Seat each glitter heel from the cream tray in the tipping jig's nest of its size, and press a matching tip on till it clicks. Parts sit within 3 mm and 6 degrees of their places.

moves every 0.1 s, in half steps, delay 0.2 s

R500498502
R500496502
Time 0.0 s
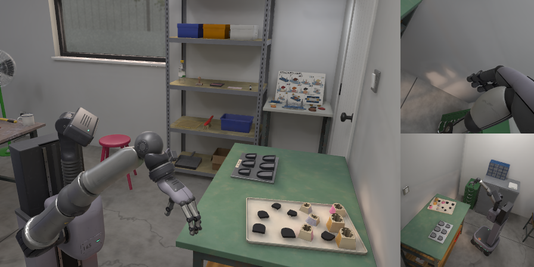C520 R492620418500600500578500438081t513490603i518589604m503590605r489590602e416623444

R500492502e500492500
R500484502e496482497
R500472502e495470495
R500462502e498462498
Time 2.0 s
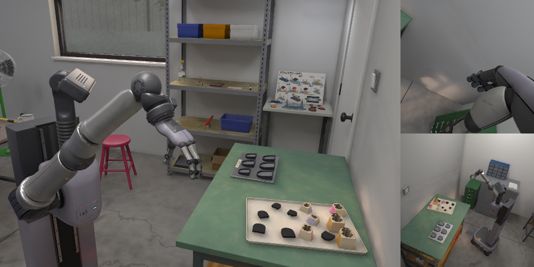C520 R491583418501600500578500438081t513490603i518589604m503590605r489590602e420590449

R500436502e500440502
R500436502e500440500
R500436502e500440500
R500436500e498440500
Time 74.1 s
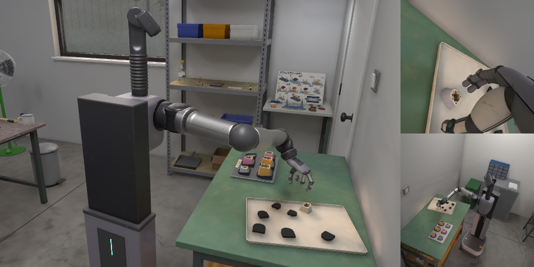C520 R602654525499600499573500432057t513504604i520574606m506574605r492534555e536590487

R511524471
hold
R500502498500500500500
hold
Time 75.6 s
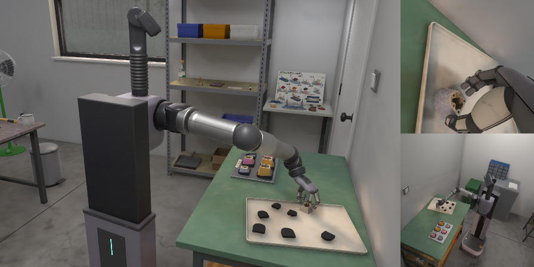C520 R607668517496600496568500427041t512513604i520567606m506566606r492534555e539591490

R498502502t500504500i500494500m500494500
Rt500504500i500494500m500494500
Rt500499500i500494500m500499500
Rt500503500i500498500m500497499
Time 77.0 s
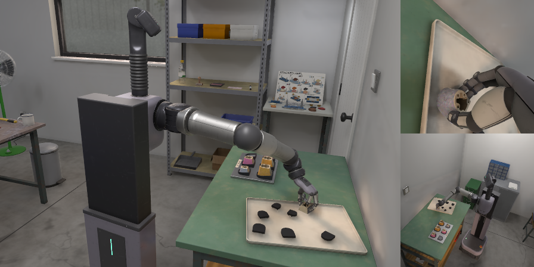C520 R607670517496600497568500427028t512518604i520558605m505558605r492534551e540591492

R489420531498486502500
R480402563496472502500r500501498
R474396592494456503500
R465410627494440503500
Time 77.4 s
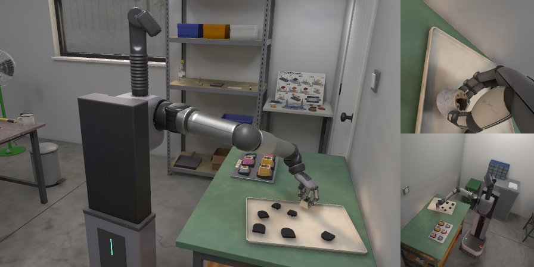C520 R607663518496600496570500428028t512518604i520558605m505558605r492534549e538591489

R457434651492428505500
R451460666490420505500r500501500
R451480674490418503500
R448494676488416503500
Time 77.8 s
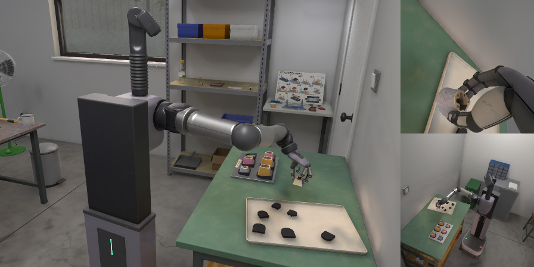C520 R602648536496600492588500452028t512518604i520558605m505558605r492535547e539590490

R448498676490416501500
R447500676488416501500
R447500674490416499500
R447500674490416497500
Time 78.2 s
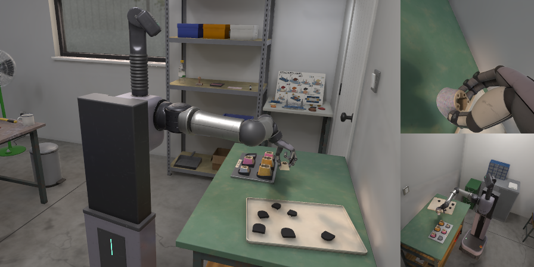C520 R595646560499599485600500491028t512518604i520558605m505558605r492536547e546590500

R447498674490416495500
R447498674491416493500
R447500672491416493500
R447512670493416493500
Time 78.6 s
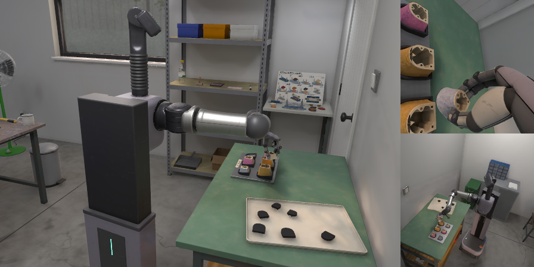C520 R586646592510597480590500543028t512518604i520558605m505558605r492536547e552589516

R449526666495418492500
R453550652495426492500
R458568631497436492500e485538601
R467566598499452494500e484546573
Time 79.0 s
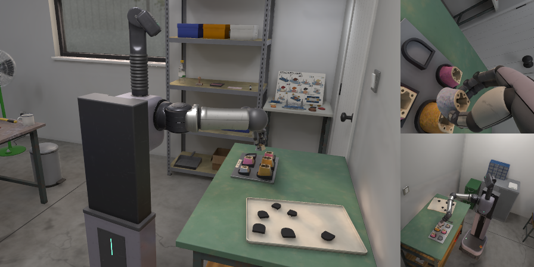C520 R579647617521596481565501576028t512518604i520558605m505558605r492536547e553589535

R478554564500468496500e486540547
R489532533500482498500e492522527
Re497506514
hold
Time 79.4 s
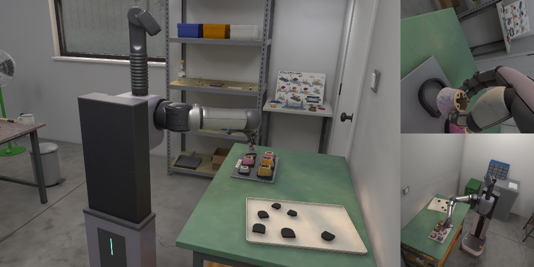C520 R573658639531594488533501594028t512518604i520558605m505558605r492536547e551594550

hold
hold
hold
hold
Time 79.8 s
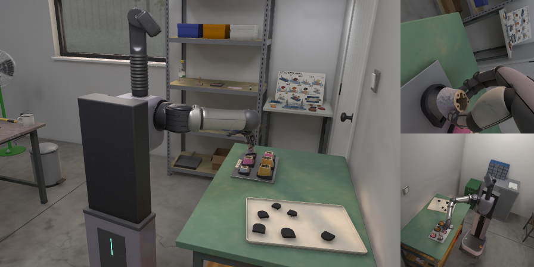C520 R572660641532594490529501596028t512518604i520558605m505558605r492536547e551595552

R500510498
R500520498500500498500
R500526498
R498524500
R494518499
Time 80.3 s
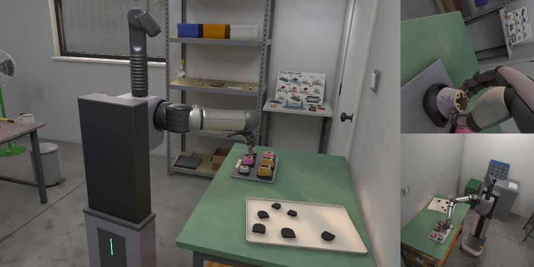C520 R573662641532594490530500596028t512518604i520558605m505558605r492536547e551595552

R492512501500500502500
R496508500503500512500
R504506498506500523500
R506504497508500521500
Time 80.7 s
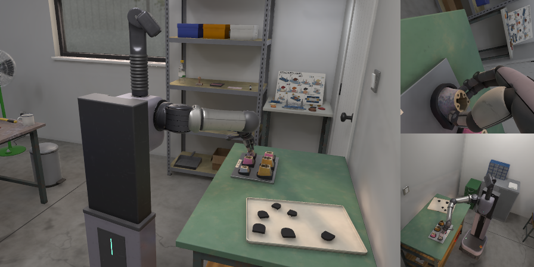C520 R572665641532594490530501596028t512518604i520558605m505558605r492536547e550597553

hold
hold
R498498500500500502500
hold
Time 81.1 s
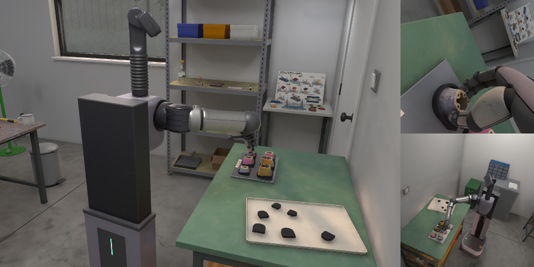C520 R573666641522597493529500596028t512518604i520558605m505558605r492536547e550597551

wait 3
Rt501511498i499495499m500495499
Rt500501500i500499500m500499500
R498496498t500498500i500502500m500501500
R498494498t500498500i500503500m500503500
R498486496t500497500i500504500m500504500
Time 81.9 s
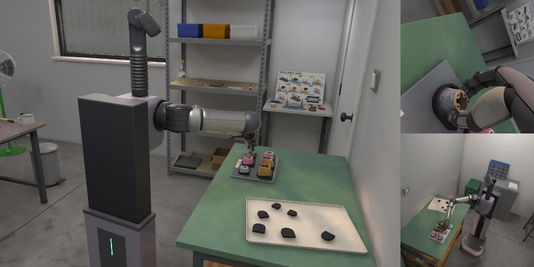C520 R573666641521597493529501596029t512517605i520559605m506558606r492536547e550597551

R498474496500502500500t500493500i500507500m500509500r500499502
R499452484500508500500t500492500i500509500m500511500r500499504
R503434466500516500500i500508500m500508499r500498505
R508426434502526502500r500499505
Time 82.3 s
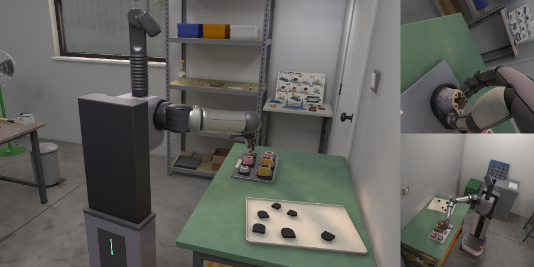C520 R573664641521597493529501596038t512513605i520564605m506563606r492536547e551596551

R512432407502538504500r500499504e514478411
R515452375503552506500r500500503e510488388
R519470355503560506500
R522486341505566506500
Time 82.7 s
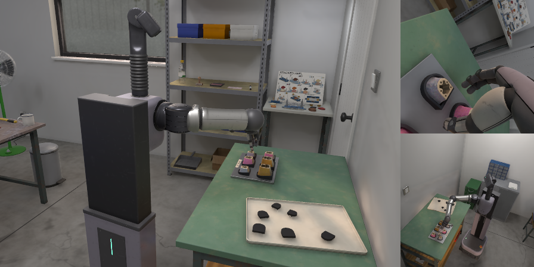C520 R574655634520598491538500592051t512507605i520571605m506571605r492534553e553592542

R522494337506568505500
R522498335506570505500
R522498335506570505500
R522498335506570505500
